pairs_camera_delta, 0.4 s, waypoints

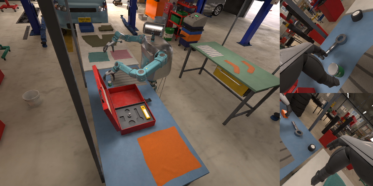R -375 -508 1672, -23 77 59, -77 22 -60, 96, tips 15 -12 123, 21 106 124, 4 106 125. L -330 -147 1493, -9 72 68, 99 -1 14, 79, tips 15 0 124, 21 -94 126, 4 -93 125. Base. Camera 1030, 9 -72 -68

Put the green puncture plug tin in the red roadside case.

R: position x=+0 y=+0 z=+0 rotation rx=+0.0 ry=-0.1 rz=+0.0 thumb thumb_x=+0 thumb_y=+0 thumb_z=+0 index index_x=+0 index_y=+0 index_z=+0 middle middle_x=+0 middle_y=+0 middle_z=+0 | L: position x=-4 y=+25 z=+23 rotation rx=-0.2 ry=-0.4 rz=+0.3 grip=-13 thumb thumb_x=+0 thumb_y=-7 thumb_z=+0 index index_x=+0 index_y=+6 index_z=+0 middle middle_x=+0 middle_y=+7 middle_z=+0
